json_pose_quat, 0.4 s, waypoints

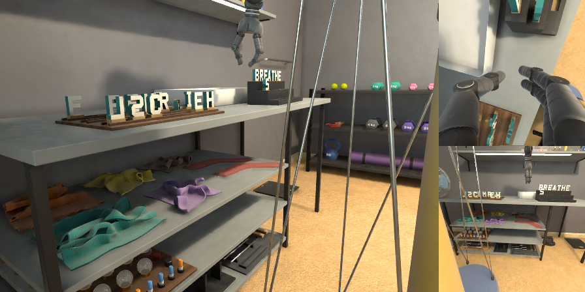R 663 -436 1002, 22 -6 -97, -95 -22 -20, 28, tips 0 -24 177, 15 23 178, -15 31 178. Base. Camera -118 645 906, 64 -74 -21, -76 -65 -2
{"arm": {"position": [0.663, -0.436, 1.002], "rotation": [0.045, -0.775, 0.621, -0.106], "gripper": 0.028, "thumb": [0.000, -0.024, 0.177], "index": [0.015, 0.023, 0.178], "middle": [-0.015, 0.031, 0.178]}, "base": [0.000, 0.000, 0.000]}

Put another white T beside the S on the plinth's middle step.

{"arm": {"position": [0.673, -0.295, 0.970], "rotation": [0.004, -0.792, 0.595, -0.135], "index": [0.015, 0.022, 0.179], "middle": [-0.015, 0.030, 0.178]}}
